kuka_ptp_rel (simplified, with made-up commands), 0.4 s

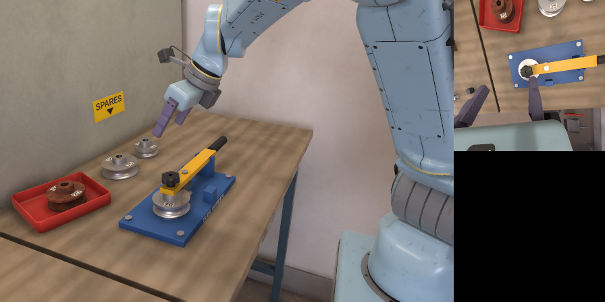R joints -59 35 -88 121 53 59 101, 526 -24 214, 47 4 -88, -1 -100 -5, 72. Torso joints 505. Base. Camera 227 547 446, 30 -86 -42, -94 -34 4

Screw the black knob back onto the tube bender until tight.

PTP_REL {A1 -2.26, A2 -3.48, A3 -0.74, A4 2.16, A5 5.95, A6 -4.63, A7 -8.32}
